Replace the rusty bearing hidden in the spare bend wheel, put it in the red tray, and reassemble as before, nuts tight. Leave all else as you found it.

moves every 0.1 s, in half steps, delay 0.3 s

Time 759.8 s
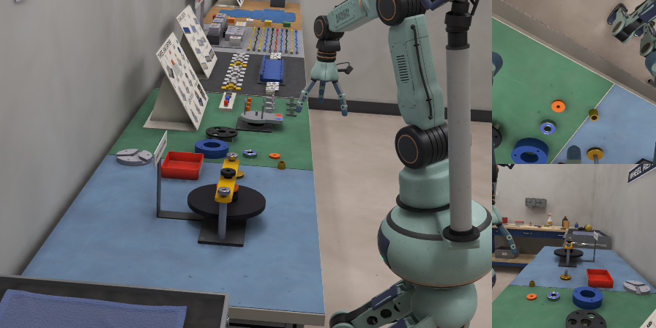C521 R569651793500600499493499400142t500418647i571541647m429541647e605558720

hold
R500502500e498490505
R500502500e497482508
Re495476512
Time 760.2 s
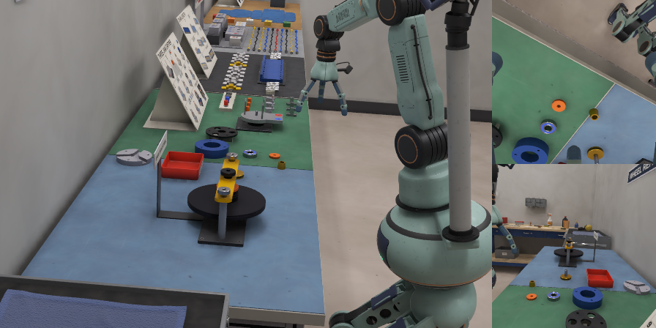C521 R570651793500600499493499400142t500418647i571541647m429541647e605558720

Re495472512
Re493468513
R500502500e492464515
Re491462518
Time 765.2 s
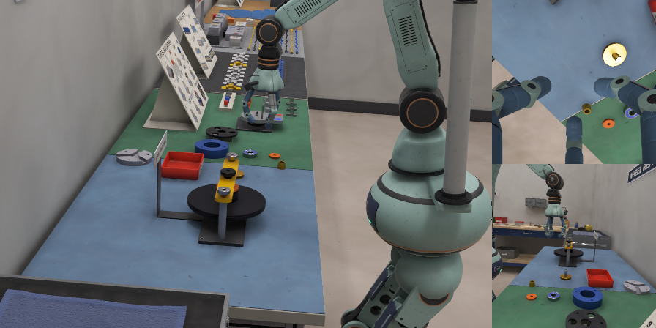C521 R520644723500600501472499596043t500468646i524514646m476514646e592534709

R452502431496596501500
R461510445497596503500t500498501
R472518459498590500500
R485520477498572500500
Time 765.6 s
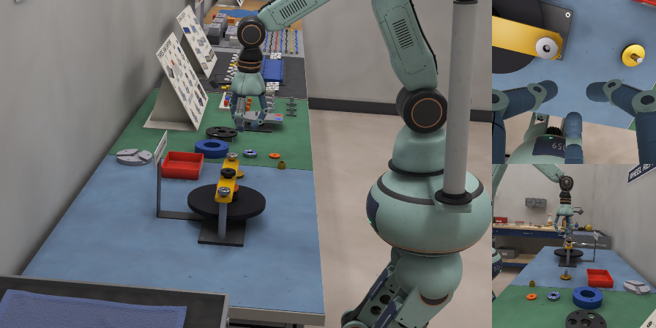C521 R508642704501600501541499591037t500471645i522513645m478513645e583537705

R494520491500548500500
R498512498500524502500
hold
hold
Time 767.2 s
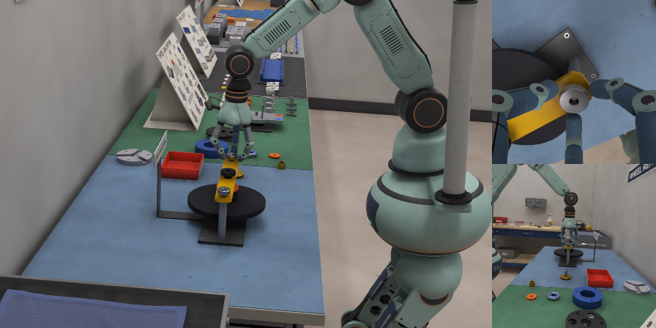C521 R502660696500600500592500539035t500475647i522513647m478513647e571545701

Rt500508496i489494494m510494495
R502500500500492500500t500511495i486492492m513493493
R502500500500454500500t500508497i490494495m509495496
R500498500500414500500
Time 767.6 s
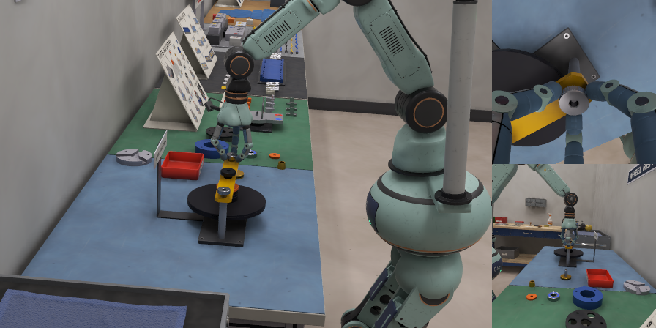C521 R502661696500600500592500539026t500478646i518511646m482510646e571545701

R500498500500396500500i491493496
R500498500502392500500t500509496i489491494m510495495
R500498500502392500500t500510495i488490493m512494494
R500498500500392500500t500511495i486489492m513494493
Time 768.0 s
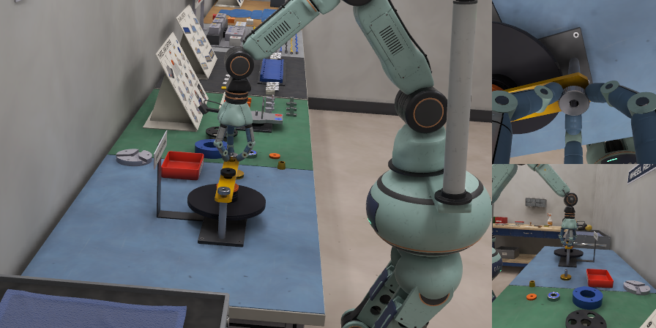C521 R502661696500600500568500574025t500479646i518511646m483509645e571545701

R500498500500392500500
R502498498500392500500
R502498498500390500500m513493494
R500498498502392500500
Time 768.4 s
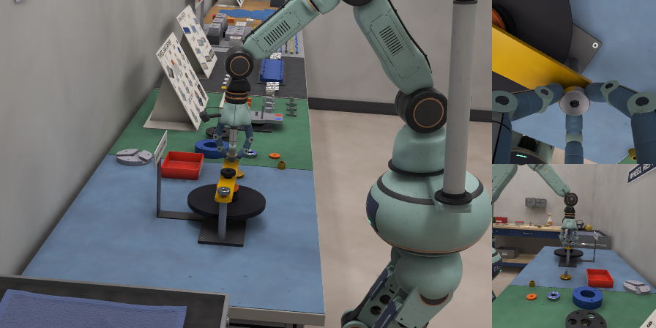C521 R502661696500600500493500600024t500480645i518511646m483510645e571545701

R502498498502392500500
R502498498500392500500
R502498498500390500500
R502498498500392500500m514491492
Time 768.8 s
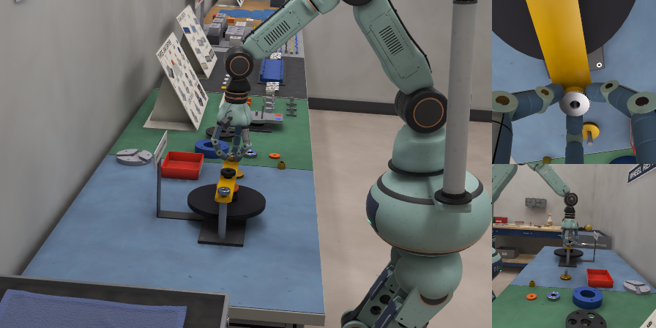C521 R502661696500600500423500564024t500480645i518511646m483510646e571545701

R502498498500394500500
R502498498502390500500
R502498500502390500500
R504498499500392500500
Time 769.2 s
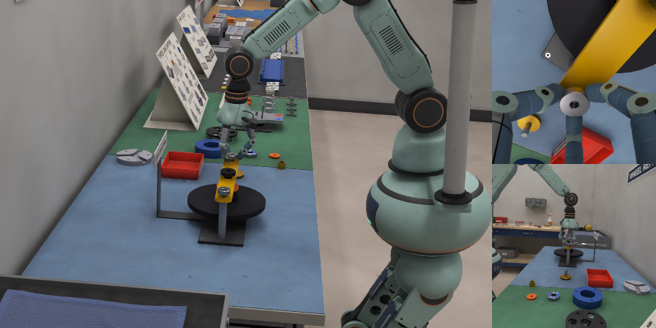C521 R502661696500600500401500488024t500480645i517511646m483510646e571545702

R504498499500392500500
R504498499502392500500
R502498500502392500500
R502498500502392500500t500510496i488489493m515493492
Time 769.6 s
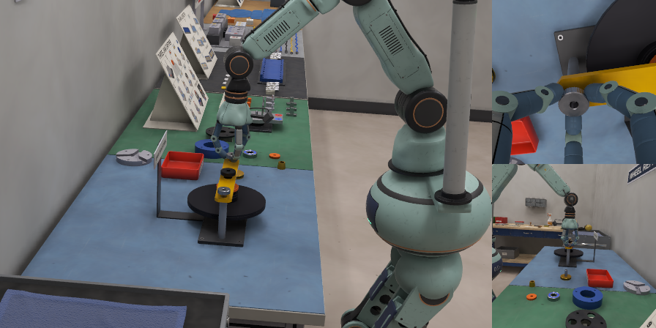C521 R501661696500600499441499419024t500480645i517511646m482510646e571545702

R502498500502390500500
R504498499500392500500
R502498500500392500500
R502498502502392500500
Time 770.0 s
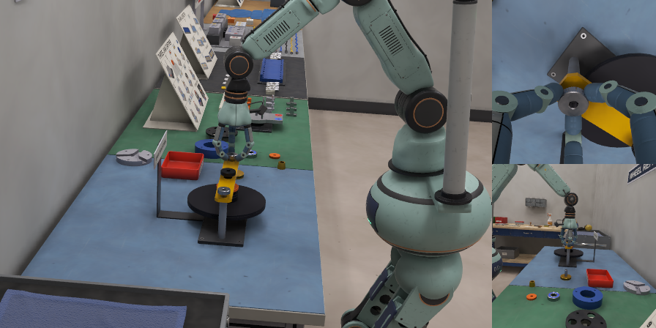C521 R501661696500600500518500402024t500479646i517510646m483509645e571545701

R502498502502390500500
R502498500500402500500t500509496i490493495m511495495
R500498500500452500500t500503499i496498499m504498499
R500498500500510500500t500499500i501501500m499501500
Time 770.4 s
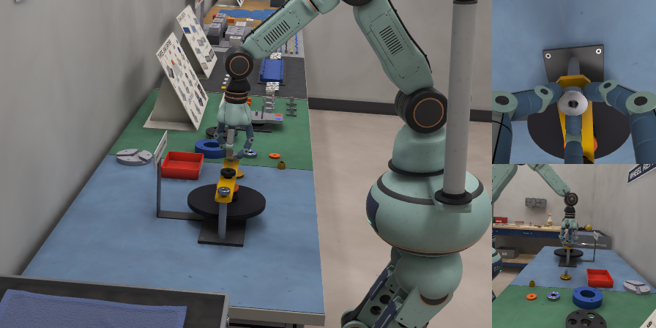C521 R502661696500600500584500445024t500479646i518509646m483509645e571545701

R500498500500562500500t500497500i502501500m497501500
R500500500498596500500t500496500i503502500m496502500
R500500500498610500500i503502500
R500500500500612500500i503502500m497501500
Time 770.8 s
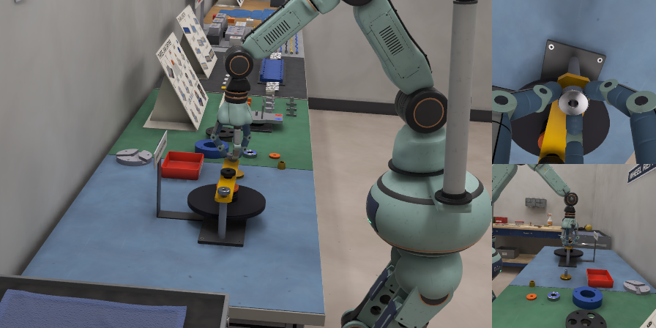C521 R502660696500600500593500463027t500477646i519510646m482510646e571545701

R500500500500610500500t500499500i502502500m497501500
R500500500498612500500t500499500i502502500m498502501
R500500500498612498500t500499500m498502501
R500500500500612498500t500499500
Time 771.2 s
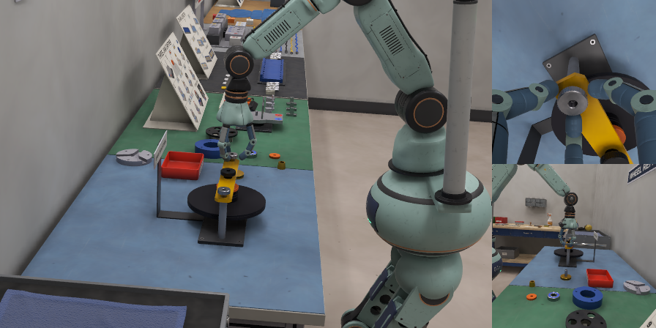C521 R502660696500600500538500407035t500474646i522512646m478512646e571545701

R500500500500610500500
R500500500500610500500
R500500500498612500500
R500500500498610500500
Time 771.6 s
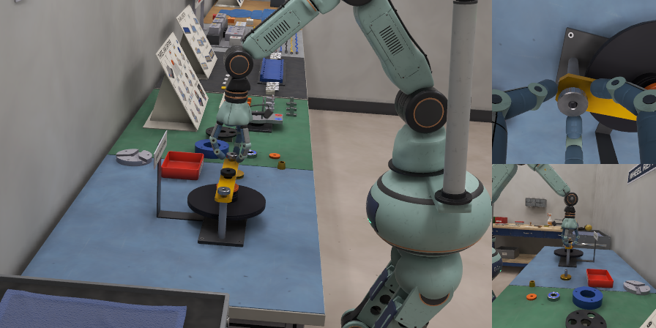C521 R502660696500600500457500410039t500473646i524513646m476514646e571545701

R500500500498610500500
R500500500500612500500
R500500500500610500500
R500500500498610500500
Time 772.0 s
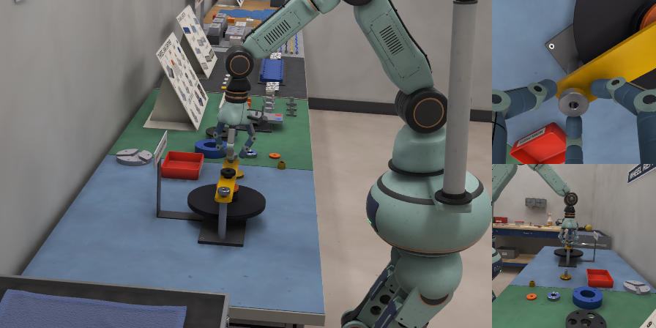C521 R502660696500600500404500471039t500473646i524514646m476514646e571545701

R500500500498612500500
R500500500498612500500
R500500500498610500500
R500500500500612500500
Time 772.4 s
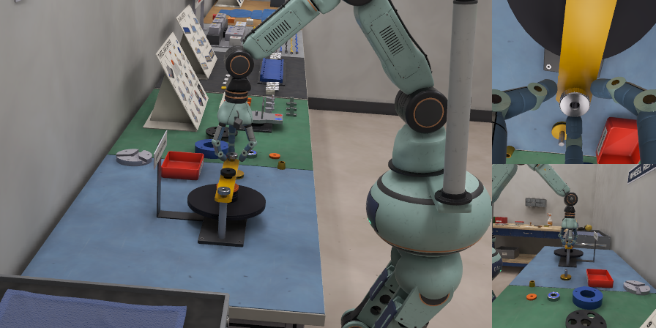C521 R502660696500600500414500552039t500473646i524514646m476514646e571545701

R500500500500610498500
R500500500498610500500t500504500i496498500m504498500
R500500500498610500500
R500500500500612500500t500504500i496498500m504497500
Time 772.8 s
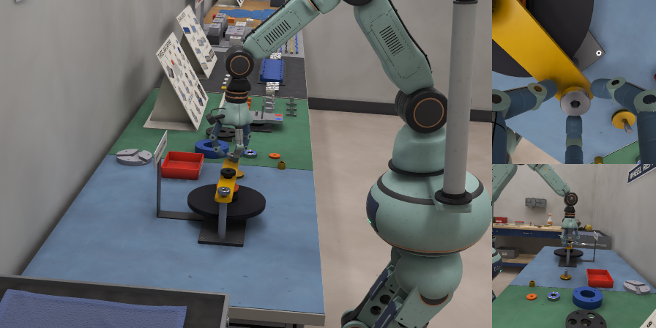C521 R502660696500600500481500598039t500472646i524514646m476514646e571545701

R500500500500610500500t500504500i496498500m504497500
R500500500500606500500t500504500i496498500m504498500
R500500500500580500500t500502499i496498498m503498498
R500500500500550500500t500506497i491495495m508495495
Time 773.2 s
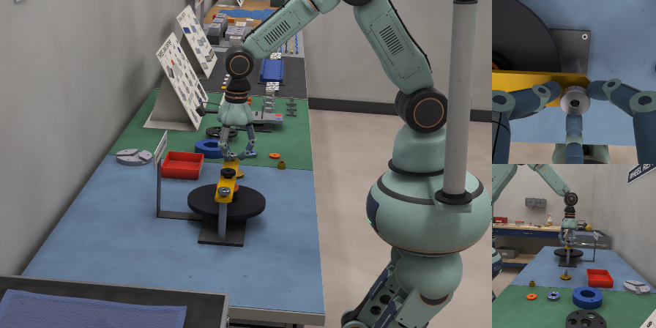C521 R502660696500600500560500580030t500477646i520512647m480511647e571545701

R500500500500524500500t500509495i487493493m512492493
hold
hold
Rt500506498i490496496m508495496
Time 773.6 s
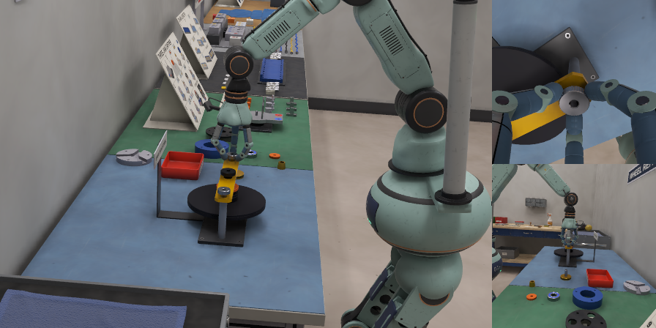C521 R502660696500600500592500540025t500479646i519510646m483510645e571545701

hold
hold
R500496500
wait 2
R500498500500454500500m507494496
R500498500500410500500
R500496500500394500500t500507497i490494495m509495496
R500496500500392500500t500508496i490492494m511495494
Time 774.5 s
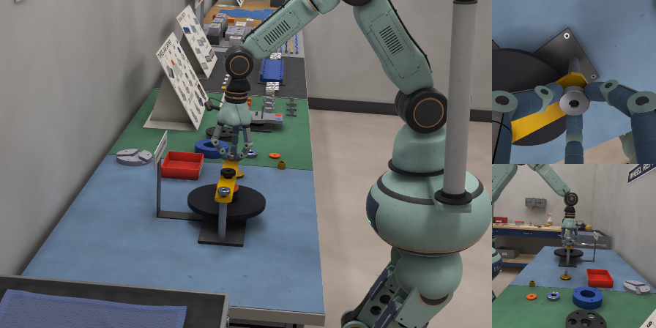C521 R502660696500600500592500539025t500479646i518510646m483510645e571545701

R500498500500392500500t500510496i488491494m513494494
R500498500500392500500i488490493m514493493
R500496500500392502500
R500496500502390502500
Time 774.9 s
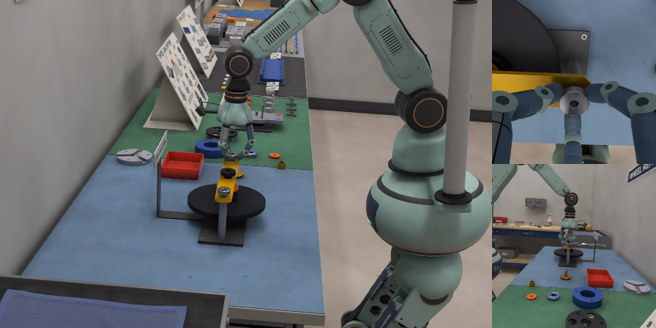C521 R501660696500600500542500591024t500480645i517511646m482509645e571545702

R500498498502390500500t500510495
R500498498500390500500
R500496500500392500500
R500496500502392500500
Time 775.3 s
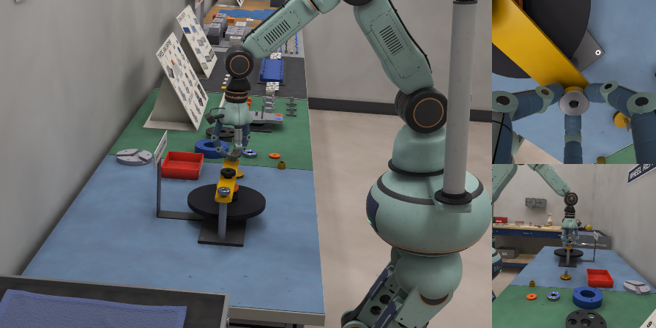C521 R501660696500600500464500593024t500480646i517511646m482509645e571545701

R500498498502392500500
R502496498500392500500
R502496500500392500500
R500498500500390500500i489490493m515494493
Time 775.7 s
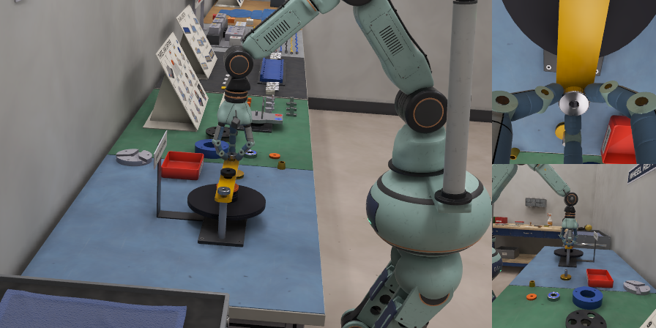C521 R501660696500600500407500537024t500480645i517511646m482509645e571545701

R502496500500392500500
R502496500500392500500
R502498500502392500500
R502496500502392502500
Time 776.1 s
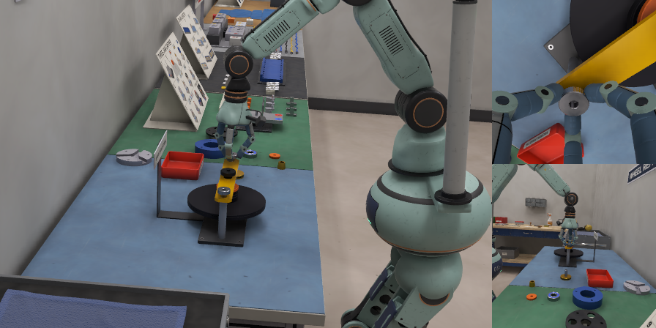C521 R501660696500600500409500458024t500480645i517510645m482509645e571545702

R502496500500390500500
R502496500500390500500
R500498500502392500500
R502496500502392502500
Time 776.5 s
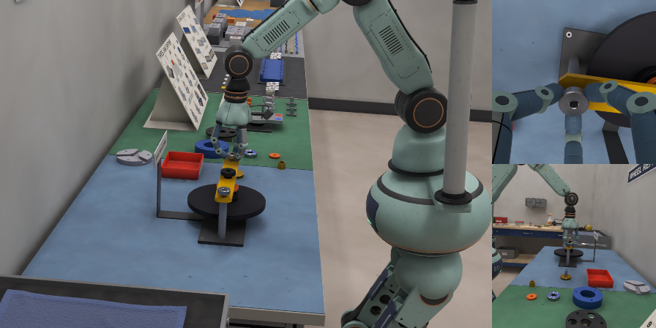C521 R501660696500600500467500405024t500480645i517510646m483509646e571545702

R502496500500392500500
R500498500500392500500
R500496500500390500500
R500496500500402502500t500508497i491493495m510495495
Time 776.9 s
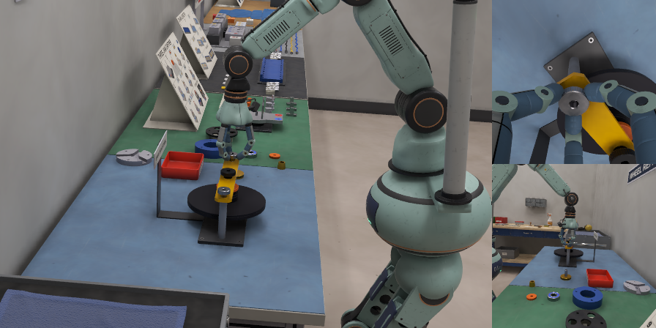C521 R501660696500600500547500412024t500480645i517510646m483509646e571545701

R500498500500452502500t500503499i497498499m503498499
R500496500500510500500t500499500i501500500m499500500
R500498500500564500500t500497500i502501500m497501500
R500498500500596500500t500496500i503502500m496502500
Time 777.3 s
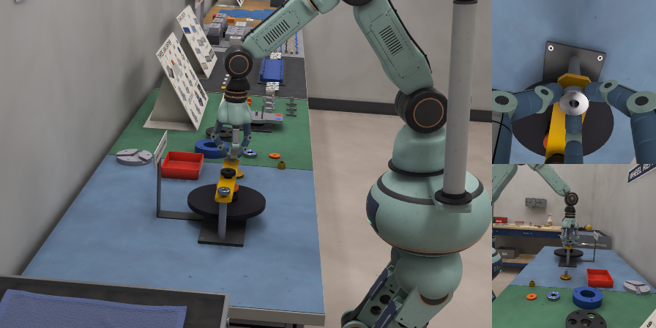C521 R501660696500600500595500470024t500480645i518510646m483509645e571545702

R500500500500610498500
R500500500500610498500i502502500m497502500
R500502500500610500500t500498500i502502500m497502500
R500500500498612500500
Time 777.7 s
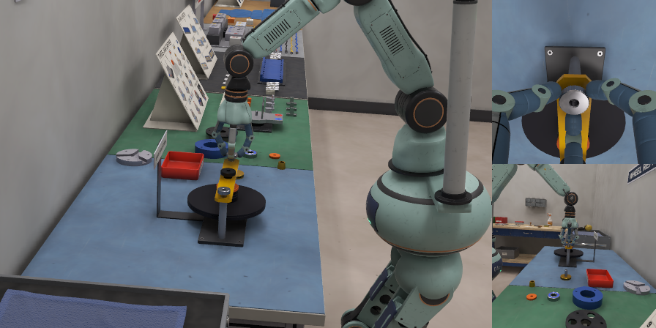C521 R501660696500600500579500438030t500476646i521511646m480511646e571545701

R500500500498612500500t500498501
R500500500500610500500m499501501
R500500500500612500500
R500500500498610500500i501501500
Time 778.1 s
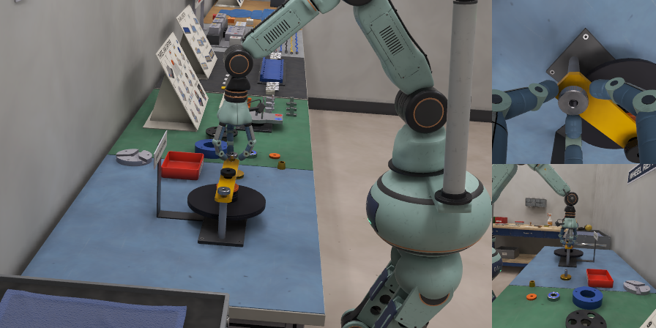C521 R501660696500600500507500400037t500474646i523513646m477513646e571545701

R500500500498610500500
R500500500500610498500
R500500500500610498500
R500500500498612500500
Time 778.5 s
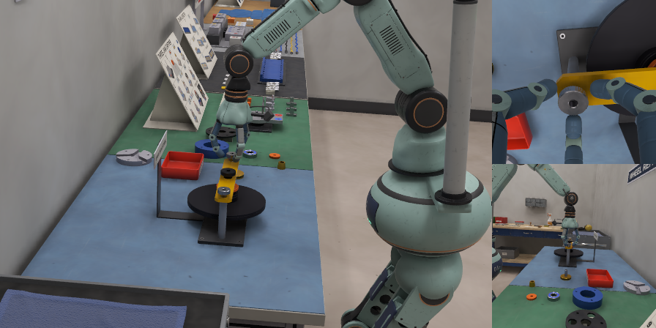C521 R501660696500600500431500428039t500472647i524514646m476514647e571545701

R500500500498612500500
R500500502500610500500
R500500500500610500500
R500500500498610500500
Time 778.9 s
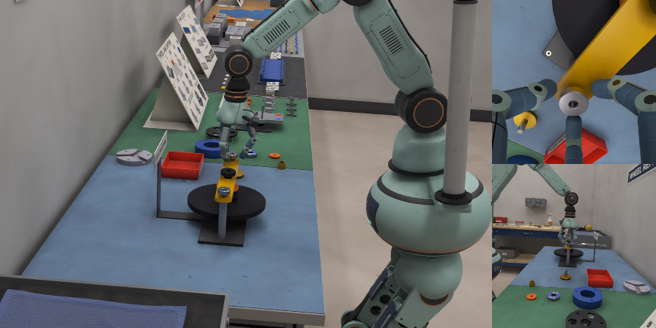C521 R501660696500600500400500502040t500472647i524514646m476514647e571545701

R500500500498610500500
R500500500500612500500
R500500500500612500500
R500500500500612500500t500505500i497498501m505497500
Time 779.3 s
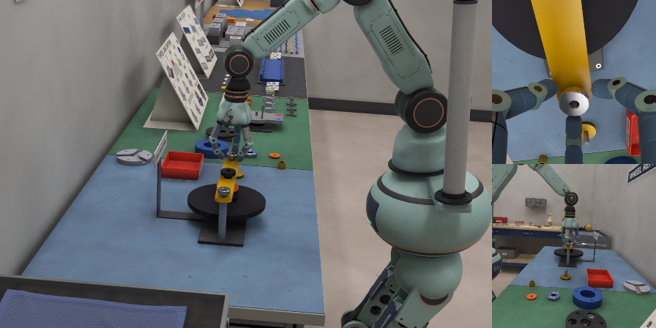C521 R501660696500600500434500575040t500472647i524514646m476514647e571545702

R500498500500610500500
R500500500498610500500t500505500i496497500m505497500
R500500500498610500500t500505500i495497500m505498500
R500500500500606500500t500502499i497498499m503499499
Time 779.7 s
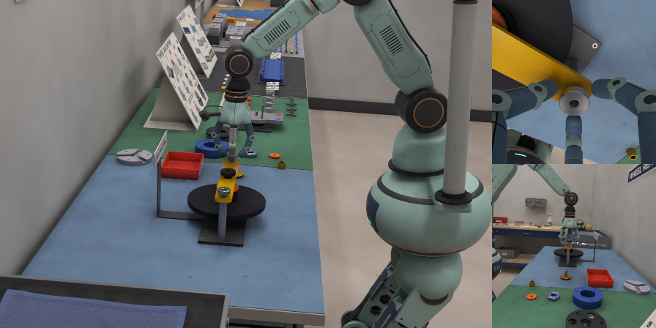C521 R501660696500600500512500599038t500473647i524514646m477513647e571545701

R500500500500580500500t500506497i492495496m508495496
R500500500500550500500t500511495i487493493m513491492
R500498500500524500500i486493493m513491492
Rt500509497i490495496m510493495
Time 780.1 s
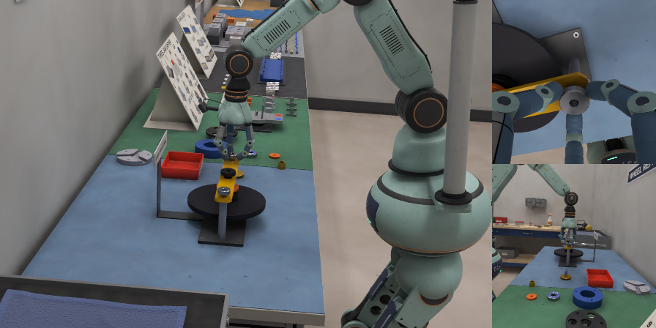C521 R501660696500600500581500559027t500479647i519511647m482511647e571545701

R500498500
hold
R500498500500492500500m510492495
R500498500500454500500
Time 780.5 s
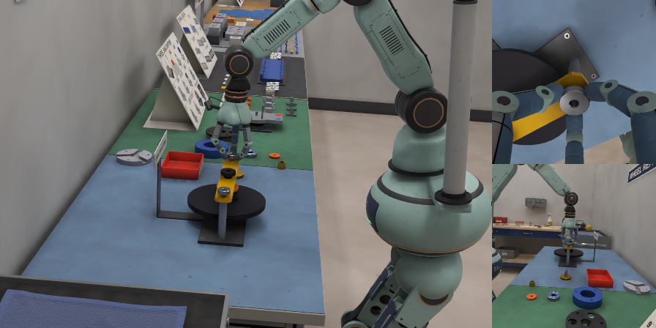C521 R501660696500600500592500539025t500480646i518510646m483510646e571545701

R500498500500414500500
R500498500500396500500t500509496i490493495m512493494
R500498500502394500500t500510495i489492494m514492493
R500498500502392500500t500511495i487491493m515491492
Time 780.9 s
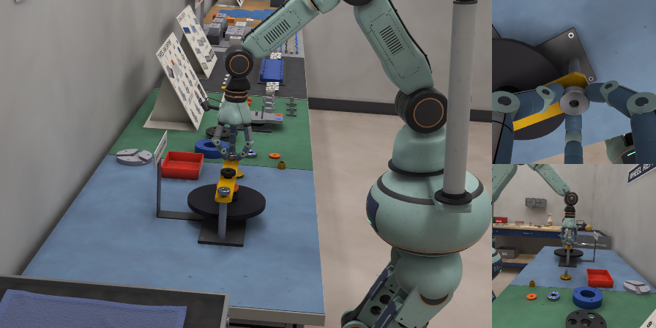C521 R501660696500600500580500560024t500480646i517511646m482509646e571545701

R500498500500392500500t500512495i487490493m516491492
R500498500500392500500
R500498500500392500500
R500498500500390500500
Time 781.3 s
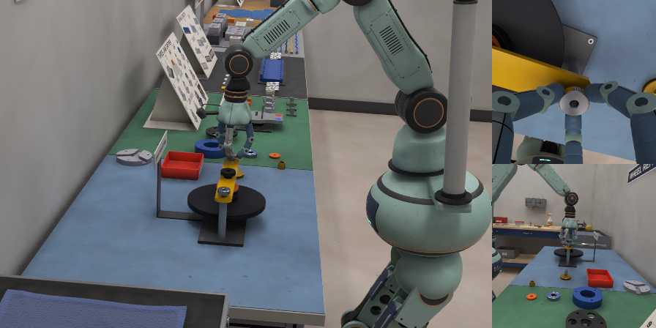C521 R501660696500600500513500599024t500480646i517511646m482509646e571545701

R500498500500390500500
R500498500500392502500
R500498500500392502500
R500498500502392500500
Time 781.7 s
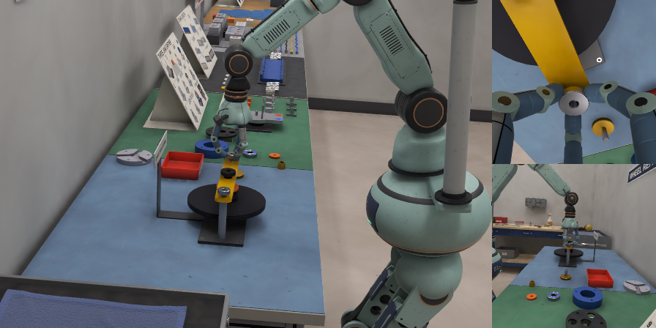C521 R501660696500600500437500578024t500480646i517511646m482509646e571545702

R500498500502392500500
R500498500502390500500
R500498500500392500500t500512494i488490493m517492491
R500498500500392500500
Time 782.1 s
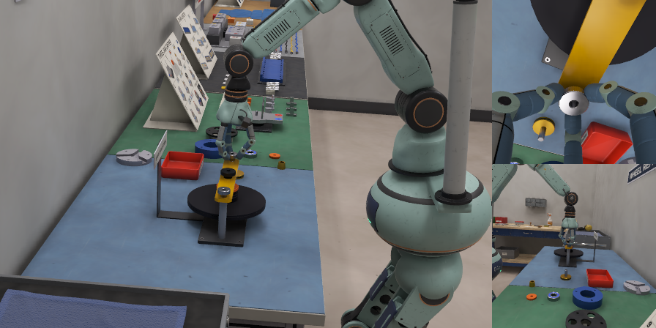C521 R501660696500600500400500508024t500480646i517511646m482509646e571545702

R500498500500392500500
R500498500502392502500
R500498500502390502500
R500498500500392500500
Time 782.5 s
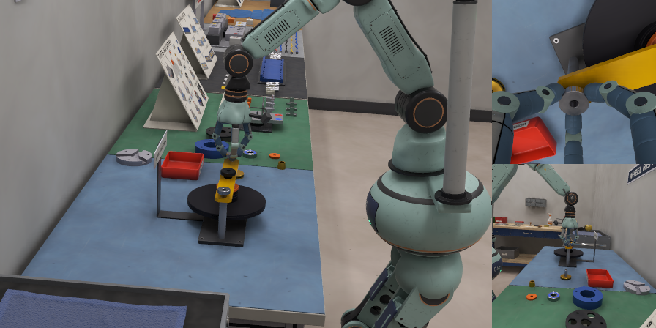C521 R501660696500600500426500433024t500480646i517510646m483510646e571545702

R500498500500392500500
R500498500502392500500
R500498500502392500500
R500498500500390500500
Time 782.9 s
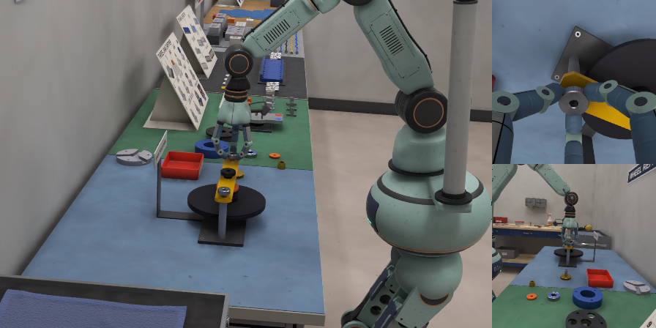C521 R501660696500600500498500400024t500480646i517510646m483510646e571545702

R500498500500392500500
R500498500500392502500
R500498500500400502500t500509496i490492495m512493494
R500498500500452500500t500503499i497497499m504498499
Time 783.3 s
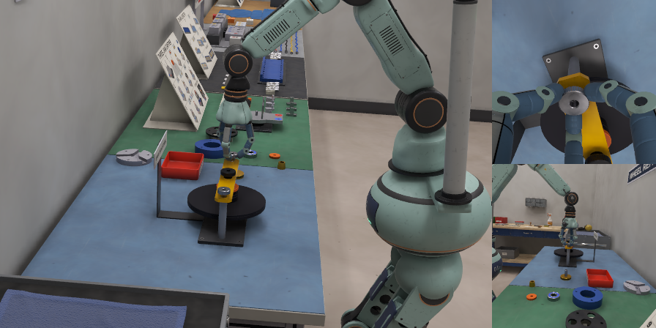C521 R501660696501600500571500430024t500480646i517510646m483510646e571545702

R500498500500512500500t500499500i501500500m499501500
R500498500500564500500t500497500i503502500m497502500
R500500500500594500500t500495500i504503500m496502500
R500500500500608500500t500494500i505504500m494502500
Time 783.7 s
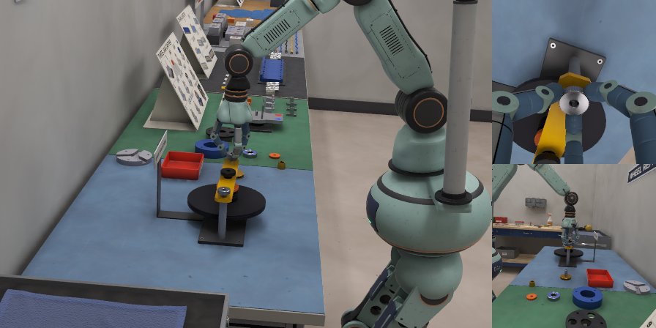C521 R501660696500600500596500473025t500479646i518510646m482510647e571545702

R500500500498610500500i504502500m496502500
R500500500498610500500t500498500i502501500
R500500500500610498500
R500500500500610498500
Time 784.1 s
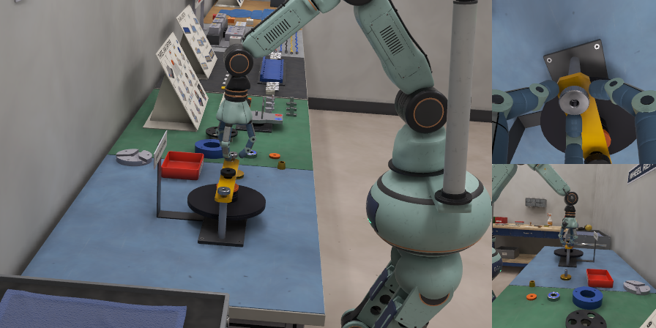C521 R501659696500600500557500418037t500473646i523513647m477513647e571545701

R500500500498612500500
R500500500498610500500
R500500500500610500500
R500500500500610500500
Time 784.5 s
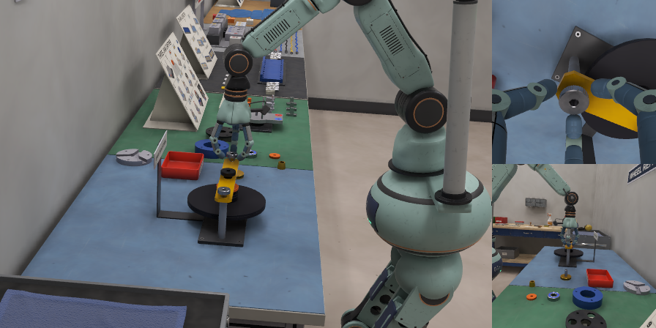C521 R501659696500600500478500403039t500472646i524514646m476514647e571545701

R500500500498610500500t500504500i496498500m504498500
R500500500498610500500
R500500500498610498500t500504500i496498500m504498500
R500500500498608498500t500504500i496498500m504497500
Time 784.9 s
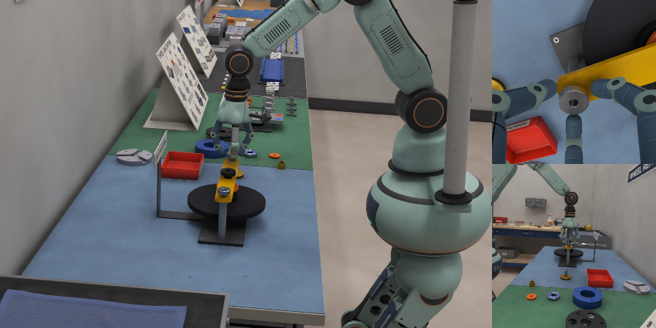C521 R501659696500600500413500450039t500472646i524514646m476514647e571545701

R500500500500604500500t500504500i496498500m504498500
R500500500500580500500t500502500i497498499m504498499
R500500500500550500500t500507497i491495495m509494495
R500500500500524500500t500511495i485492492m515490492
